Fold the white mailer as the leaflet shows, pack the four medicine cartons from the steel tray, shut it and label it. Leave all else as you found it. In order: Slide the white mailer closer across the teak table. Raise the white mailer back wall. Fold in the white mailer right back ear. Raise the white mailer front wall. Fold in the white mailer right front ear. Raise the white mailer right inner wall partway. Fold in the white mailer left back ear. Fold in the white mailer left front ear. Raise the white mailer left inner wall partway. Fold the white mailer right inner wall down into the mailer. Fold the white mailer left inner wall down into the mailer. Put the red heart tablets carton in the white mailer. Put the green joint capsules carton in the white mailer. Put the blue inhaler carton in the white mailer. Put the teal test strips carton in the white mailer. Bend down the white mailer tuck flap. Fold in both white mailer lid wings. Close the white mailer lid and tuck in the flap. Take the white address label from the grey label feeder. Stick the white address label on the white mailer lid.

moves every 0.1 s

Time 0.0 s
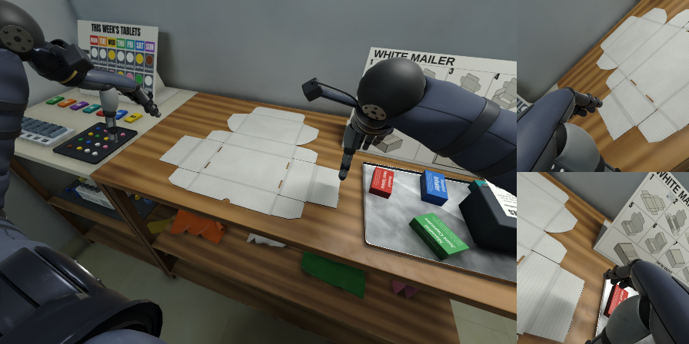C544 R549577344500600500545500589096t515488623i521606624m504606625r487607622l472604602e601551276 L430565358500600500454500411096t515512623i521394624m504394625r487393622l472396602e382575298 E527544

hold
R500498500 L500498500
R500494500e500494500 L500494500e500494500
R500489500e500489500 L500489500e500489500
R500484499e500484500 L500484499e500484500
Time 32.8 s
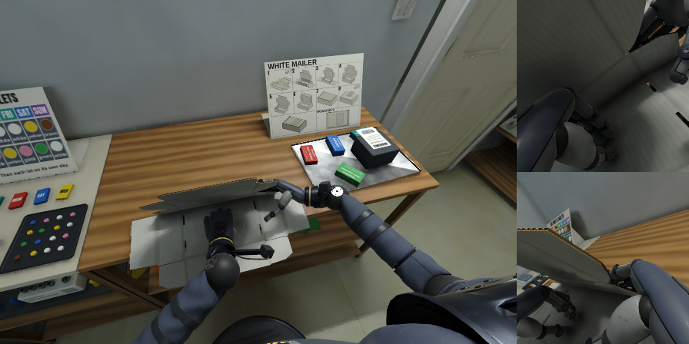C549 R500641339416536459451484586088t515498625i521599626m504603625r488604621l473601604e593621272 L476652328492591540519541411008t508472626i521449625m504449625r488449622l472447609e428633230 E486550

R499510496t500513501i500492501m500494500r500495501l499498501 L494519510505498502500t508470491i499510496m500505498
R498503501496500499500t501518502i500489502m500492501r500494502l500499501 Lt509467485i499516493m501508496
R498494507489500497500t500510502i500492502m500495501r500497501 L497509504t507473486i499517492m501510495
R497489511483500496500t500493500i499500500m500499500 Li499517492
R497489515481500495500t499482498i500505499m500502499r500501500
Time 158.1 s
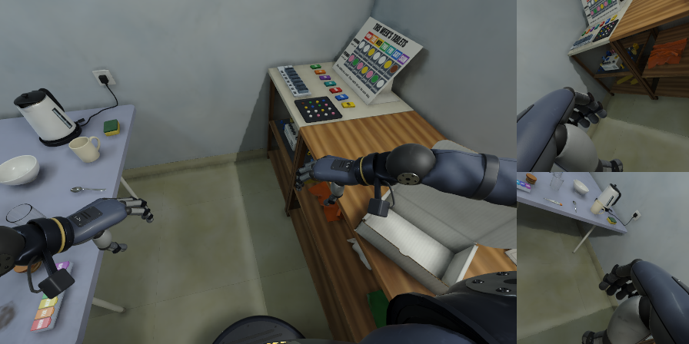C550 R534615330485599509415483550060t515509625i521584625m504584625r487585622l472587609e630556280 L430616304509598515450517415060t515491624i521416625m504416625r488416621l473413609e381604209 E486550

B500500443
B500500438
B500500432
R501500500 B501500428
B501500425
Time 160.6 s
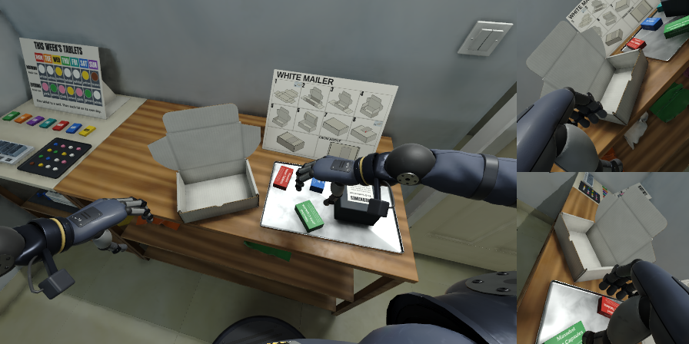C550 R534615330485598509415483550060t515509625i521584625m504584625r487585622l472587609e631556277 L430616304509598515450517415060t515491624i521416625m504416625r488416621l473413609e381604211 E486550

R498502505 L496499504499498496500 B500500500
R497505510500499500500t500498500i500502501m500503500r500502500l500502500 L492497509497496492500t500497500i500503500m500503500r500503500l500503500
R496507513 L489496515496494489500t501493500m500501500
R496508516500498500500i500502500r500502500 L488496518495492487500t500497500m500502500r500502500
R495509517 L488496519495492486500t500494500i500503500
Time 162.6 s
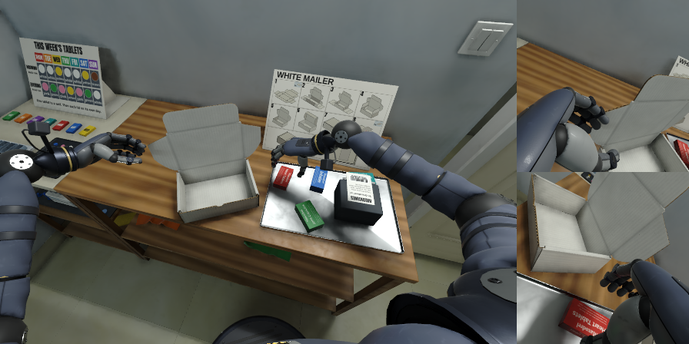C550 R522635369486599505409485539072t515503625i521590625m504590625r487591622l473589609e606591300 L417606358585550515520496402035t515478624i521428625m504427625r488427621l472425609e393610252 E486550

R497506512 L502497528497493490500t500496500i500503500m500501500
R497505509 L502497521497494492500t500502500i500499500
L501498511
R499500501 L500500503500499499500i500499500
L500500500
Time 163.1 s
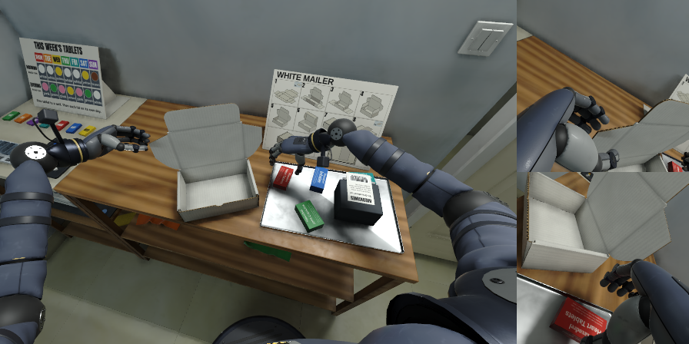C550 R521637372486599505409485538072t515503625i521590625m504590625r487591622l473589609e602593303 L418605366589542519525491404036t515479624i521428625m504428625r488427621l472425609e397609259 E486550

hold
hold
hold
R500515500
R499529500
R498531500
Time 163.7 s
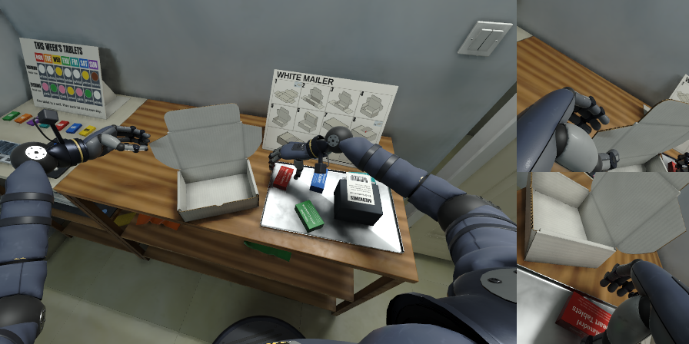C550 R521645372486599505409485538072t515503625i521590625m504590625r487591622l473589609e601595302 L418605366589542519525491404036t515479624i521428625m504428625r488427621l472425609e397609259 E486550

R499525500
R500518499
R500513499
R500506500
hold
hold
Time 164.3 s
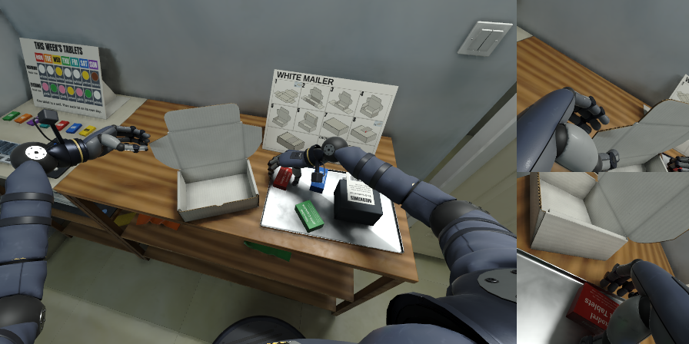C550 R521652372486599506409485538073t515503625i521590625m504590625r487591622l473589609e599599301 L418605366589542519525491404036t515479624i521428625m504428625r488427621l472425609e397609259 E486550

Rt500503500i500495500m500495500r500495500l500497500
Rl500497500
Ri500495500m500495500r500495500l499498500
Rt500503500i500495500m500495500r500495500l499502499
Rt500503500i500495500m500495500r500495500l499503498
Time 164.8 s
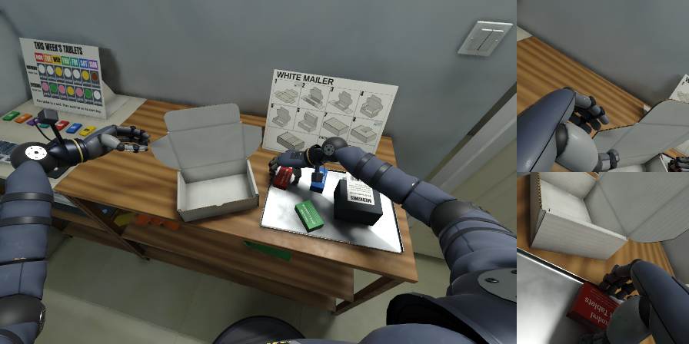C550 R521652372486599506409485538063t515505625i521583625m504583625r487584622l473582611e599599301 L418605366589542519525491404036t515479624i521428625m504428625r488427621l472425609e397609259 E486550

Rt500503500i500495500m500495500r500495500l499506498
Rt500504500i500495500m500495500r500495500l499508498
Ri500495500m500495500r500495500
Rt500504500i500495500m500495500r500495500
Rt500504500i500495500m500495500r500495500
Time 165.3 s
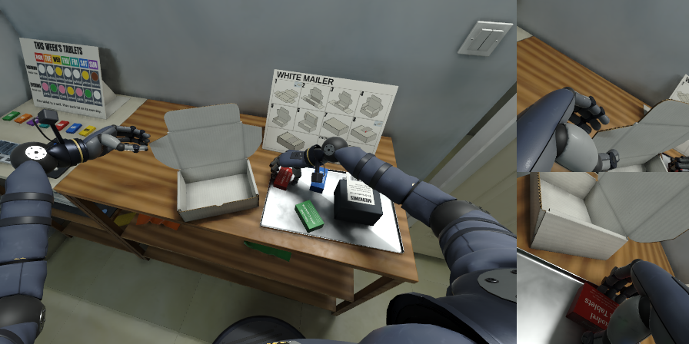C550 R521652372486599506409485538051t515509625i521576625m504576625r487576622l472590609e599599301 L418605366589542519525491404036t515479624i521428625m504428625r488427621l472425609e397609259 E486550

Rt500505500i500495500m500495500r500495500
Rt500505500i500495500m499495500r500495500
Rt499500500i500495500m499495500r500495500
Rt500503500i500499500m500499500r500497500
Rt500510499i500497499m500499499r500499500
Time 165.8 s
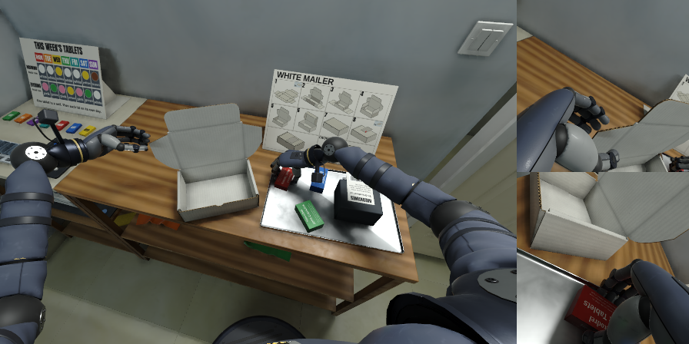C550 R521652372486599506409484538046t515510625i521571626m504571626r487571622l472590609e599599301 L418605366589542519525491404036t515479624i521428625m504428625r488427621l472425609e397609259 E486550

Rt500517498i500495499m500499499r500499500
Rt500517498i500494499m500497499r500498499
Rt500517498i500491498m500495499
R500500500t500516498m501494499
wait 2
R500487500
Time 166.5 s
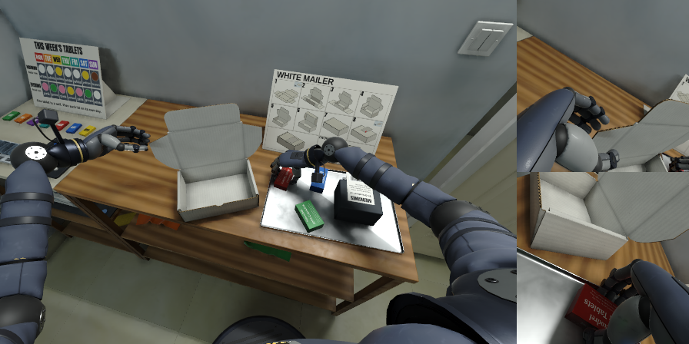C550 R521653372486599506409485538043t516513624i521571625m504571626r487571622l472590609e599599301 L418605366589542519525491404036t515479624i521428625m504428625r488427621l472425609e397609259 E486550

R500472500
R499460500
R496456498500498500500e508482508
R485460495500495500500
R472469491500492500500
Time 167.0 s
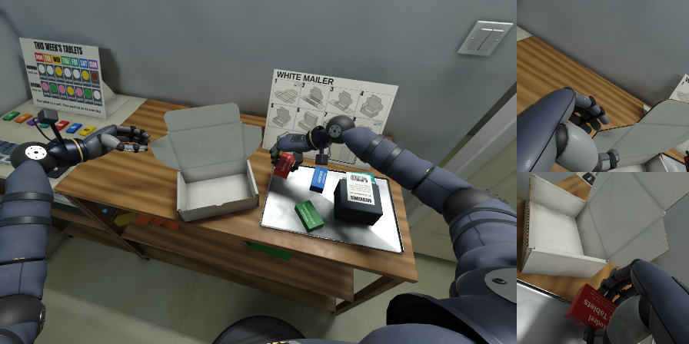C550 R518633371485599506408484535043t516513624i521571625m505571626r487571621l472590609e601592305 L418605366589542519525491404036t515479624i521428625m504428625r488427621l472425609e397609259 E486550

R464483489500490500500
R460494488500489500500
R457500487500488500500
R454500486500487500500
R453499485500487500500
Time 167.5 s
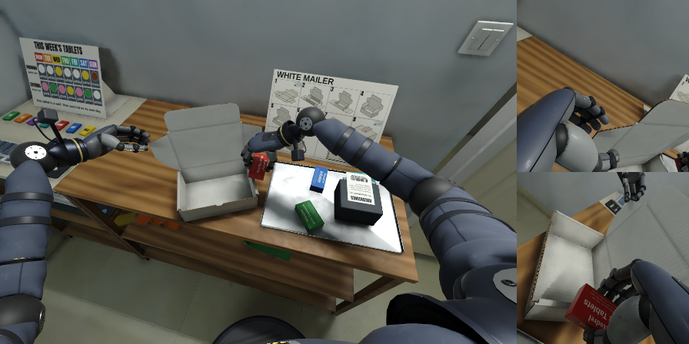C550 R495629364485599502402485514043t516513624i521571625m505571626r487571621l472590609e587594313 L418605366589542519525491404036t515479624i521428625m504428625r488427621l472425609e397609259 E486550

R452500485500487501500
R452500484500487501500
R453499485500487500500
R454499485500487500500
R454501486500487500500
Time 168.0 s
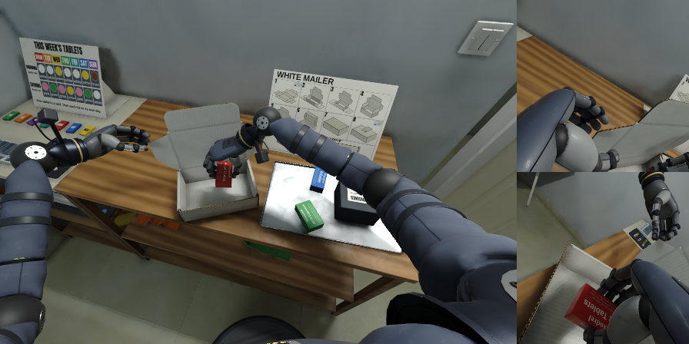C550 R469628356484599498402484489043t516513624i521571625m505571626r487571621l472590609e565596320 L418605366589542519525491404036t515479624i521428625m504428625r488427621l472425609e397609259 E486550

R458509486500488500500e460497506
R464514488500490501500
R479510493
R494503498501498500500
hold
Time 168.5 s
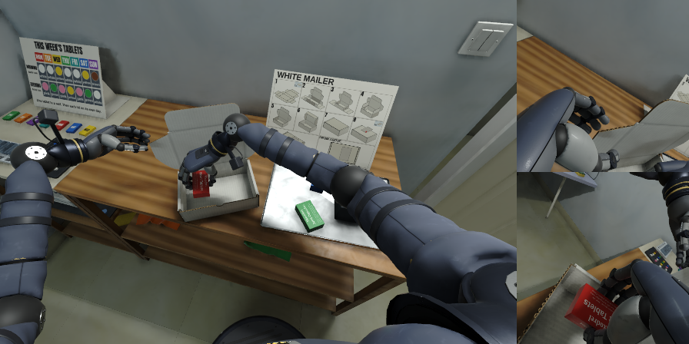C550 R454633351485599496405485474043t516513624i521571625m505571626r487571621l472590609e551595321 L418605366589542519525491404036t515479624i521428625m504428625r488427621l472425609e397609259 E486550

hold
hold
hold
R500517501500502500500
R500535502500503500500t499516498
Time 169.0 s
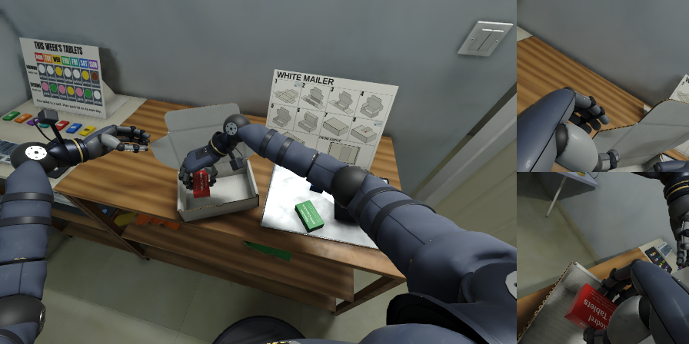C550 R454636351485599496404485475043t516513624i521571625m505571626r487571621l472590609e551596320 L418605366589542519525491404036t515479624i521428625m504428625r488427621l472425609e397609259 E486550

R500539502
R499533502500501500500
R500525500
R500516500t499512499i499494499m500496499r501499500
R500508500t500504500i500498500m500499500r500499500
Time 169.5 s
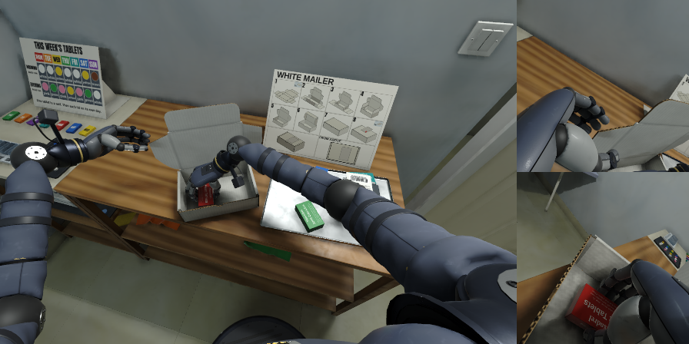C550 R454652352485599496404485477043t515513624i521571625m505571626r487571622l472590609e547602316 L418605366589542519525491404036t515479624i521428625m504428625r488427621l472425609e397609259 E486550

Rt500499500i500501500m500501500r500501500l500501500
Rt500498500i500502500m500502500r500502500l500502499
Rt500497500i500503500m500503500r500504500l500504499
Rt500496500i500504500m500504500r500504500
Rl500502499
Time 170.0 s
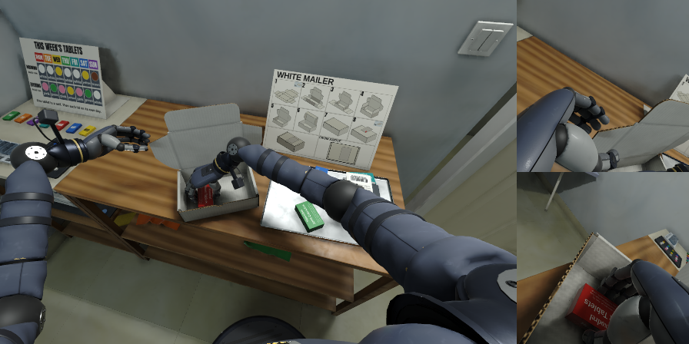C550 R454653352485599496404485477049t515510625i521575625m504575626r487575622l472593608e547602316 L418605366589542519525491404036t515479624i521428625m504428625r488427621l472425609e397609259 E486550

Rt500496500l500498501
Rl500496502
Rl500495501
Rl499497501
Rl499497500
Rl500494500
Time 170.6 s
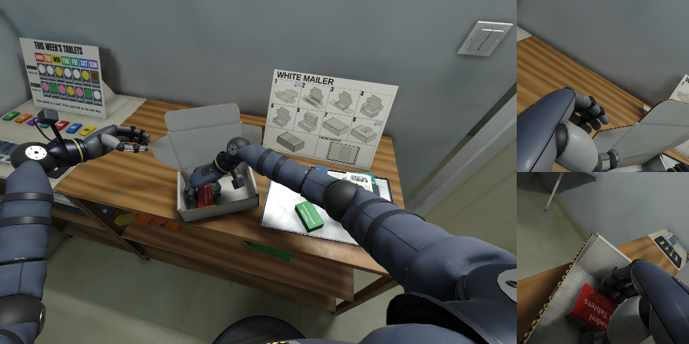C550 R454653352485599496404485477054t515507625i521577625m504577626r487576622l472587609e547602316 L418605366589542519525491404036t515479624i521428625m504428625r488427621l472425609e397609259 E486550

R500498500l501495500
R500488500
R501476500t500502500i500503500m500504500r500504500
R503464499t500505500
R508457497t500503500i500506500m500506499r500507500l500503500e516485511
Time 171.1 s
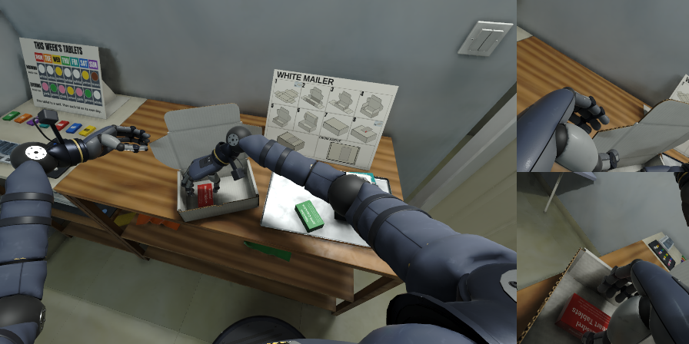C550 R455640352485599497404485477055t515509625i521579625m504580626r487580622l473583609e550600318 L418605366589542519525491404036t515479624i521428625m504428625r488427621l472425609e397609259 E486550

R521464495500499499500
R535477493500498498500
R542489491500498498500
R544497490500498498500t500499500i500502500m500502500r500502500l500502500
R546500489500498498500
